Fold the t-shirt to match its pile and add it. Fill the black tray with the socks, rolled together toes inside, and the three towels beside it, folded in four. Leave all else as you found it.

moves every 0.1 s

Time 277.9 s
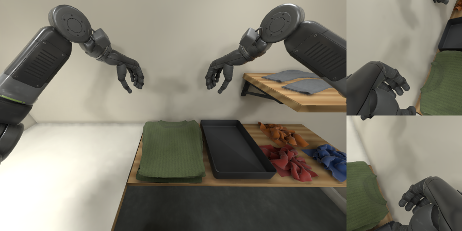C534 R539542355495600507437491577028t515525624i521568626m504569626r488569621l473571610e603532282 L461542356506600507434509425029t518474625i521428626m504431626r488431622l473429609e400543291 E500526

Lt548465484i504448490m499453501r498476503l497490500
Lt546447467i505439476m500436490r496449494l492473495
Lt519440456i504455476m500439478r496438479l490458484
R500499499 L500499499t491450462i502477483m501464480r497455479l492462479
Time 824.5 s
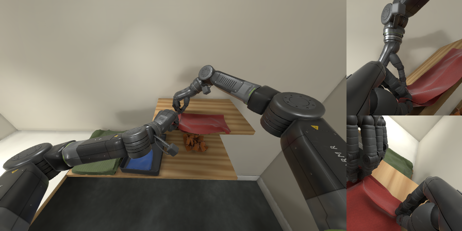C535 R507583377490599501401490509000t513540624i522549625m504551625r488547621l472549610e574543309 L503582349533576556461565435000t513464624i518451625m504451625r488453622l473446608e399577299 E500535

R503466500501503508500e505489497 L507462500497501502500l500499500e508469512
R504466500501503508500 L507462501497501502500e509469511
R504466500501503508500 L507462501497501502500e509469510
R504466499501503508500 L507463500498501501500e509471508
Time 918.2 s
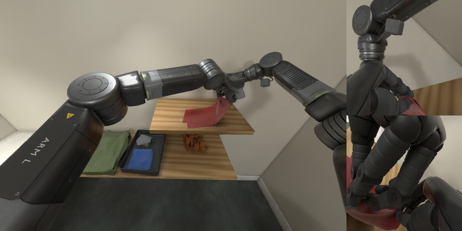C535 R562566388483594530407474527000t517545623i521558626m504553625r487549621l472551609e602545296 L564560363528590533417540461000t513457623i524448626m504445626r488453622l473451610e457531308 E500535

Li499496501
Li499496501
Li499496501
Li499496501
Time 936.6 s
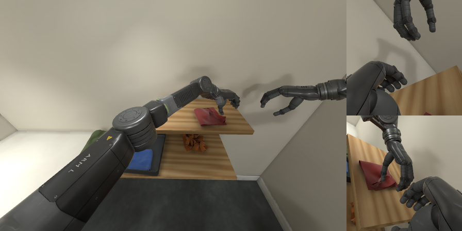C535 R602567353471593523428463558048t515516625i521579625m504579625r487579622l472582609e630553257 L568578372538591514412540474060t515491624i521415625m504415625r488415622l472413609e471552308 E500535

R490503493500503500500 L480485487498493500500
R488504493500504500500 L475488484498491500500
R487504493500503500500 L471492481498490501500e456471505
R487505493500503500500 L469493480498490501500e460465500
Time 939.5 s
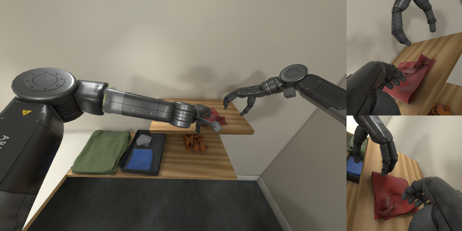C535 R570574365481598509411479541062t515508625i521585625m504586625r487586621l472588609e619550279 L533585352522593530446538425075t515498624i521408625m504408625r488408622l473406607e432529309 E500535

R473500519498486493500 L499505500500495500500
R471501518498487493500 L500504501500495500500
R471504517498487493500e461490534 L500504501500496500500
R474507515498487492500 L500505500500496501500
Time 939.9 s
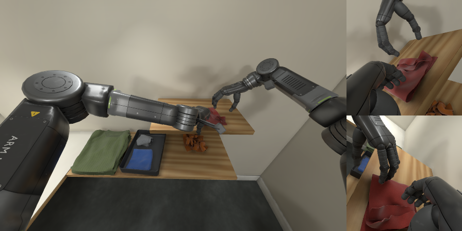C535 R560576373489599503403489524062t515508625i521585625m504586625r487586621l472588609e605547294 L533588353520593531451537421075t515498624i521408625m504408625r488408622l473406607e434531309 E500535

R480509512499488492500 L500506499500497500500e508501501
R486513508499490493500 L499508499500497500500
R492518504499493494500 L499509499
R495520501500495495500 L500510498
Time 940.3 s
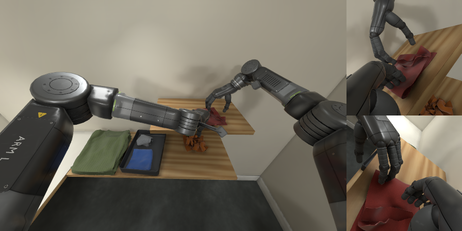C535 R556582376498600500401498511062t515508625i521585625m504586625r487586621l472588609e594546302 L534591353519593532453537420075t515498624i521408625m504408625r488408622l473406607e437532310 E500535

R497516500500497497500 L500509499
R498510499 L499507499
R499505499 L498503499
hold
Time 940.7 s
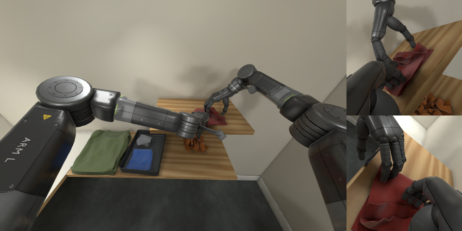C535 R555587376500600500400500509062t515508625i521585625m504586625r487586621l472588609e592548303 L534594353519593532453537420076t515498624i521408625m504408625r488408622l473406607e437534310 E500535

hold
hold
Li501500500
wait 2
R497501499500500498500 L499501499
R496503499500500496500 L499502499
R497504499
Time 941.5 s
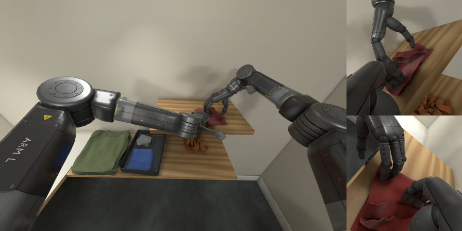C535 R555588377502600500400502509062t515508625i521585625m504586625r487586621l472588609e592548303 L534594353519593532453537420076t515499624i521407625m504407625r488408622l473406607e437535311 E500535

R498503499500501498500
R502502499 Li499501500
R504500499
R507499499
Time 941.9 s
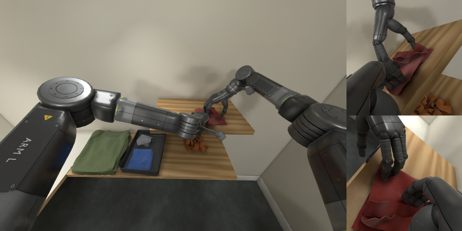C535 R556589377504600500401504510062t515508625i521585625m504586625r487586621l472588609e592549303 L534595353519593532453537420076t515499624i521407625m504407625r488408622l473406607e437535311 E500535

R508499498
R509499498 Lm501501500
R510499499
R511498499
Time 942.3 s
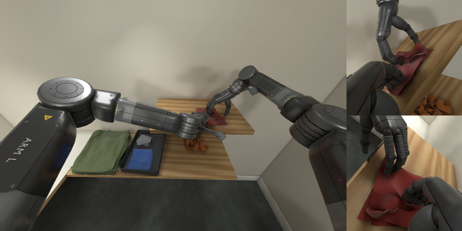C535 R560589377504600500401504510062t515508625i521586625m504586625r487586621l472588609e593549303 L534595353519593532453537420076t515499624i521407625m504407625r488408622l473406607e437535311 E500535

R511497499
R512497498
R512498498
R513498499
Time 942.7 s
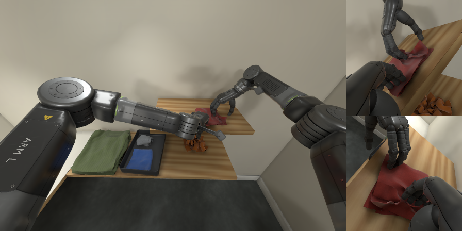C535 R565588377504600500401504510062t515508625i521586625m504586625r487586621l472588609e594549302 L534595353519593532453537420076t515499624i521407625m504407625r488408622l473406607e437535311 E500535

R513499499 Li500501501
R513499499 Lm500501501
R513500498
R514499498 Lm499502500
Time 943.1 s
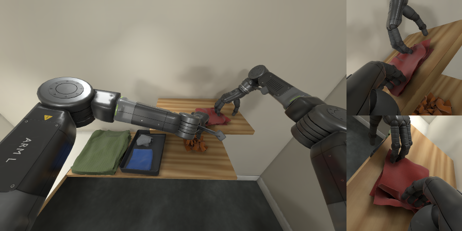C535 R571588377504600500401504510062t515508625i521586625m504586625r487586621l472588609e594549302 L534594353519593532453537420076t515499624i521407626m504407626r488408622l473406607e437535311 E500535

R514499498 Li500502500
R514499499m500499500
R512499499i500499500
R511499499
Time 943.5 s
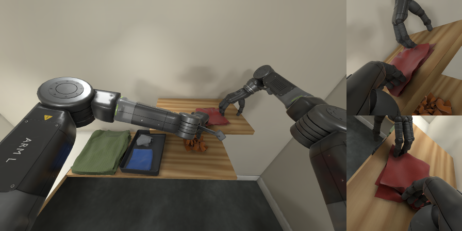C535 R577589377503600500401504510062t515508625i521586625m504586625r487586621l472588609e593549303 L534594353519593532453537420075t515499624i521408626m504408625r488408622l473406607e437535311 E500535

R508498498 Li501501500
R504498498
R501498498
Lm500501500
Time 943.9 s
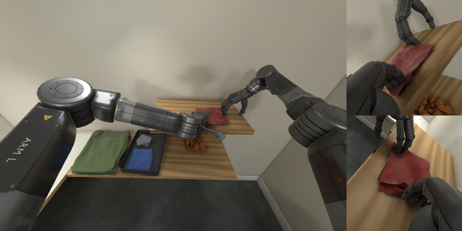C535 R579588377504600500401504510062t515508624i521585625m504585625r487586621l472588609e592549303 L534594353519593532453537420076t515499624i521408626m504408625r488408622l473406607e437535311 E500535

Li500501500
hold
R500495498t500494500i500506500m500506500r500505500l501503500
R502488497t500493500i500507500m500507500r500507500l501504499
R503483495501502501500
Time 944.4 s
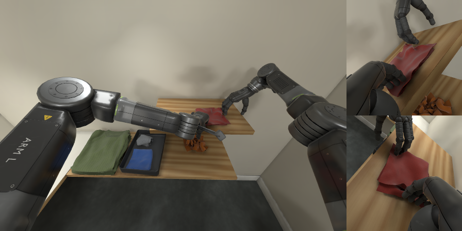C535 R580587376504600500401504510071t515504625i521590625m504590625r487590622l473590609e592548303 L534595353519593532453537420076t515499624i521408625m504408625r488408622l473406607e437535311 E500535

R502483492502507504500l500504499e525493485 Li500501500
R502486489502512506500
R500488485502515508500
R498489483503517509500
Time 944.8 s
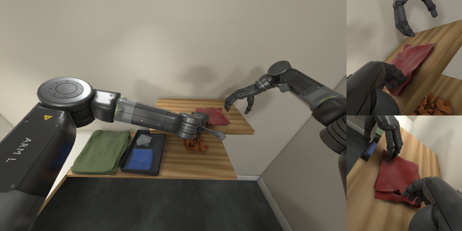C535 R581581373497600502403497524076t515501625i521592625m504592625r487593621l473594607e605546294 L534595353519593532453537420076t515499624i521408625m504408625r488408622l473406607e437535311 E500535

R496491482503517509500
R496494482503517509500
R495497483503517508500
R495499483504517507500
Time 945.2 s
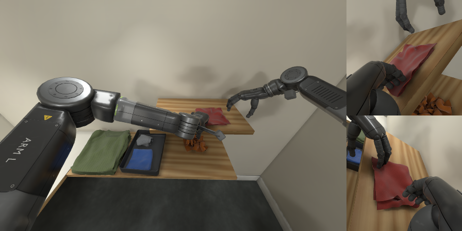C535 R579579366486599509414483548076t515501625i521592625m504592625r487593621l473594607e619550280 L533595353519593532453537420076t515499624i521408625m504408625r488408622l473406607e436535311 E500535

R493500483504518507500 Lm500501500
R492501483505518506500
R490503483505518505500
R488505483505518505500
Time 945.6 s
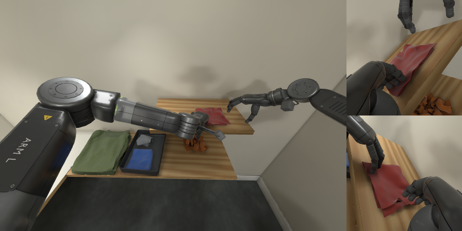C535 R576580360482596520430473566076t515501625i521592625m504592625r487593621l473594607e627552266 L533595353519593532453537420076t515499624i521408625m504408625r488408622l473406607e436535311 E500535

R487507483505517505500
R487508484504516505500
R487508485504515504500
R489507488503512503500
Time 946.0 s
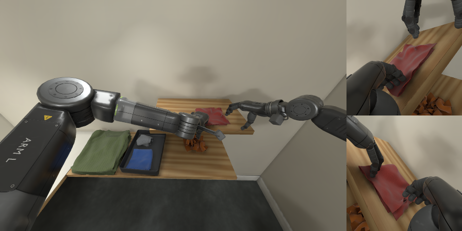C535 R571584355482594530448465578076t515501625i521592625m504592625r487593621l473594607e631554256 L533595353519593532453537420076t515499624i521408625m504408625r488408622l473406607e436535311 E500535

R491505491502509503500 Li500502500
R494503494501505502500
R496501497501502501500
hold
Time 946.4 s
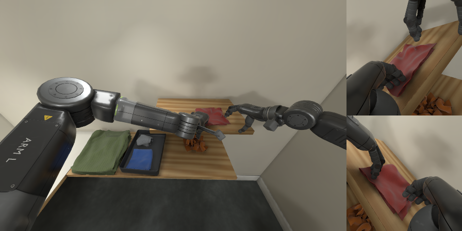C535 R569585354482593533454462580076t515501625i521592625m504592625r487593621l473594607e632554254 L533595353519593532453537420076t515499624i521408625m504408625r488408622l473406607e436535311 E500535

hold
R499499499 Lm500500501
R499500499
R496506501 L499501498
R492513504e498497506 Li500502501
R491516505e498499508 L499502499
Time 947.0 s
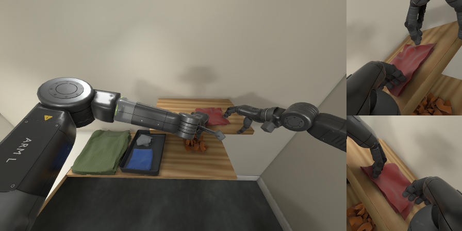C535 R568587354482593533454463580076t515501625i521592625m504592625r487593621l473594607e632554255 L533595353519593532453537420076t515499624i521408625m504407626r488408622l473406607e437535311 E500535

R493515504 Li500502501
R496513501
R498511500 Lm500501499
R499506499
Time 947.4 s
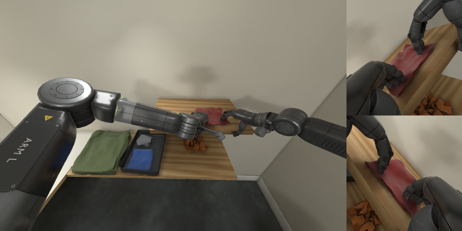C535 R567594356482593533454462580076t515501625i521592625m504592625r487593621l473594607e631555257 L534595353519593532453538420076t515499624i521408626m504407626r488408622l473406607e437535311 E500535

R498504498 Lm500502499
R496502497501501501500 L496502498501500500500i500501500
R493502495502501501500 L493502496502500499500
R491502494503501502500 L490503495503500499500
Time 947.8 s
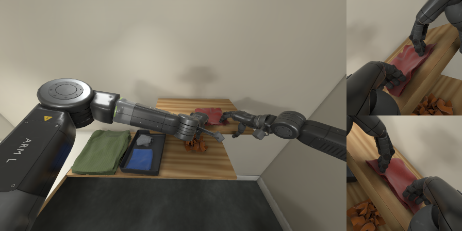C535 R565595355481592534455461580077t515501625i521593625m504593625r487593621l473594607e631556256 L533595353520592534454539421076t515499624i521407626m504408625r488408622l473406607e435536311 E500535

R489502493504500502500 L488503494503500498500m500501501
R488502492504500502500 L486504493504500498500i500503500
R486502491504500503500 L486504493505500497500e488506500
R485502491505500503500 L485504493505500497500
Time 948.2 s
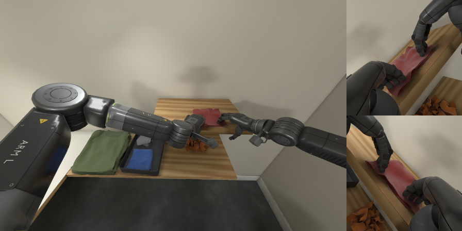C535 R561596353478589540457455578077t515501625i521593625m504593625r487593621l473594607e632557255 L528596351523589540455546424077t515499624i521407625m504407626r488408622l473406607e430538312 E500535

R485503491505500503500m500498501 L485504493505500497500
R485503491506499503500 L485504493505500497500m500503500
R485503491506499503500i500499501 L484504492505500497500i500504500
R484503491506500503500m500498500 L484504492505500497500
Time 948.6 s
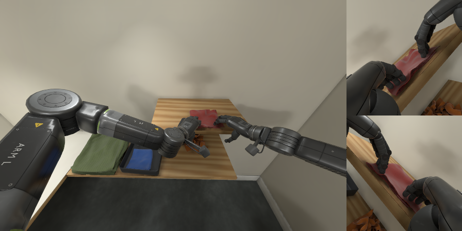C535 R557596350474585546458447574077t515501624i521593625m504593626r487593621l473594607e632560254 L524597349526585546457553427076t515499624i521407625m504407626r488408622l473406607e424542311 E500535

R484503490505500503500 L484504492505500497500
R484503491505500504500i500498500 L484504493505500497500e487510498
R484503491505500503500 L484504493505500497500e488509498
R485503492505500503500 L486504493505500497500e488510498
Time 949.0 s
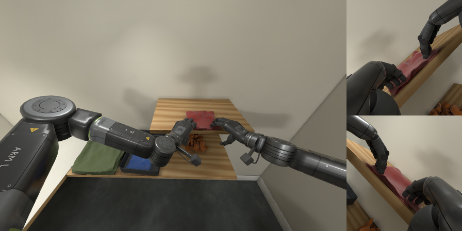C535 R550597347470579553461439569077t515501624i521593626m504593626r487593621l473594607e632564253 L518598347531579553459561432076t515499624i521408625m504408626r488408622l473406607e418546311 E500535

R486503492505500503500 L486504493505500497500e489512498
R487503493505500503500 L487504494504499497500i499503501m500502499e489511498
R488502494504500502500 L488503495504500497500e490510498
R489502495503500502500 L490503496503500498500
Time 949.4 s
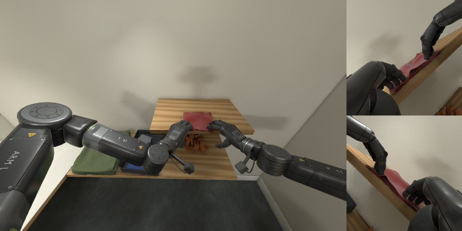C535 R545598345467574559464433565077t515501624i521593626m504593625r487593621l473594607e632569253 L513598345534574558462567436076t515499624i521407625m504408625r488408622l473406607e414551310 E500535

R490501495503499502500i500498500 L491503496503500498500
R494501497 L494502497
R497500499501500500500
hold
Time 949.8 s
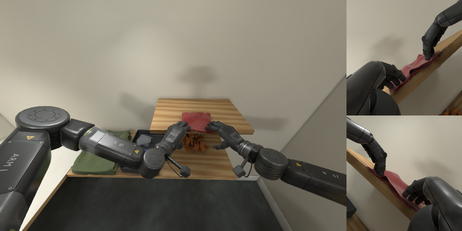C535 R543599344465572560465430563076t515501624i521592625m504592625r487593621l473594607e631571254 L512599344535572560464570438076t515499624i521407625m504408625r488408622l473406607e412553309 E500535

Ri501499500m501498499 Li500504500m500502501
hold
R499499499 L498499499
R499497499m500499500 L498497499i500504500
R499495502i500499500 L498496501
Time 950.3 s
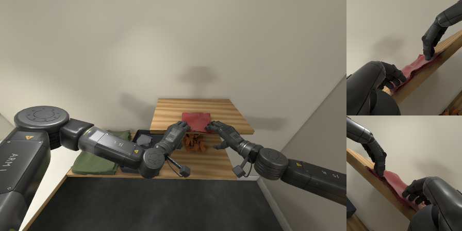C535 R543598344466572561465430563075t515501624i522591625m505591625r487593621l473594607e631571254 L511598344535572560464570438075t515499624i521409625m504409626r488408622l473406607e412552309 E500535

R498495507i499500500 L499496503m499501500
R497497510m500501501 L499498504i500502501
R497500510i500501500 L499500504i500501501m500499500
R497502506i500501500 L499502503i500500501
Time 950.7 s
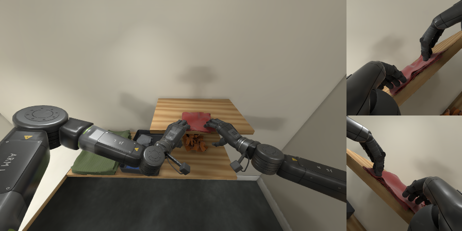C535 R543598347466572560465431563076t515501624i521592625m504592626r487593621l473594607e630571256 L511598346535572560463570438074t515499624i521410626m504409626r488408622l473406607e411552308 E500535

R498504503 L499504501i500499500
R499503500 L499505499m500499500
R499502499
R499501498
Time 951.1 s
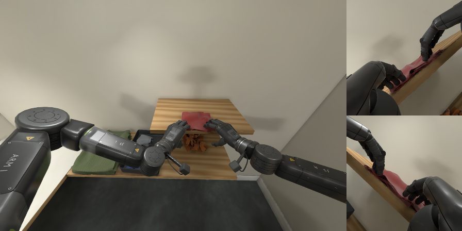C535 R543599348466572561465430562077t515501624i521593625m504594625r487593621l473594607e630572257 L512599346535571560464570438077t515499624i521407625m504406625r488408622l473406607e412553309 E500535

R498501497m499499500 L499502499
R499500494i500498500m499498500 L499502497
R499500493 L499501496m500502500
R499500492 L499501496
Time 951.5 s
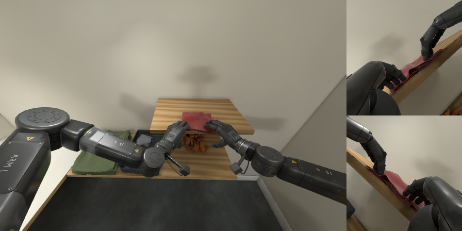C535 R543599346466572561465430562078t515501624i521594625m503594625r487593621l473594607e630572256 L511599345535571560464570438078t515499624i521406625m504406625r488408622l473406607e412553309 E500535

R499500492m500497500 L499501496i500504500
R499500493i500497501 L499501495m501503499e503497501
R499500494m501496500 Li500505500
Lm501504499
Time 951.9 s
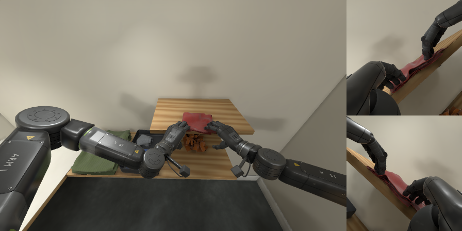C535 R543599344466572561465430562077t515501624i521593626m504594625r487593621l473594607e631572254 L511599345535571560464570438077t515499624i521407625m504407625r488408622l473406607e412553309 E500535

Ri500496500 L499501498m500503500
Rm500496499 Li501505501
Lm500503501
hold
hold
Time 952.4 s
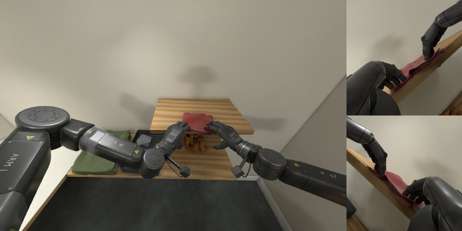C535 R543599344466572561465430562076t515501624i521592625m504592624r487593621l473594607e631572254 L511599344535571561464570438076t515499624i521407625m504407625r488408622l473406607e412553309 E500535

R499497498 L500497498
R499493498m501497501 L500493498m499504500
R499490498 L499491498
R499490500i500500501m500500501 L499491500i500502500m499500500
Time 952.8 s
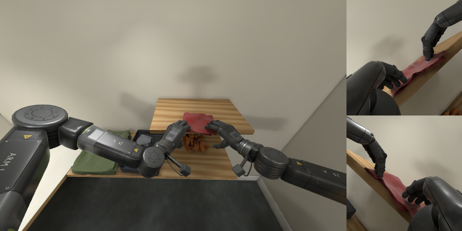C535 R542597343466572560465430563074t515501624i521590625m505589625r487593621l473594607e631571254 L511597344535572560463569438072t515499624i522411626m504411625r488408622l473406607e412551308 E500535

R498492503i500502500m499502500 L499492503i499498500m500498500
R497495507m499503500 L500495507i499497500m500497500
R497500507m500502500 L500500508i500497500
R498504505e498499506 L500504506
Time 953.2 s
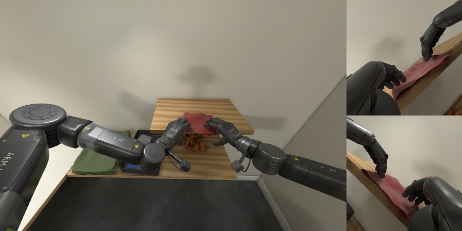C535 R542596346466572560465431563076t515501624i521592625m504592625r487593621l473594607e631571256 L512596347535572560463569438075t515499624i521409626m504408625r488408622l473406607e412550308 E500535

R499507502e499500503 L500507503
R499507500e499503501 L499508500i500499500
R498507499 L499507498
R498505499 L498505498
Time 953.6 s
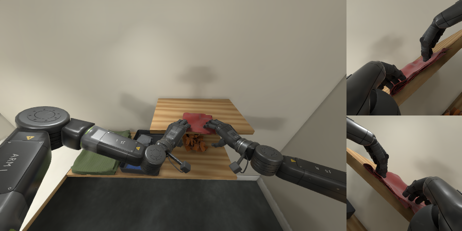C535 R542599347466572561465430562077t515501624i521592625m504593625r487593621l473594607e630571257 L512599347535572560463570438077t515499624i521407626m503407625r488408622l473406607e412553309 E500535

R499503499 L498504499
R499502499 Lm501501500
R499502498 L499502498e503497501
R499502496m500498500 L499502496i500503500m501502500
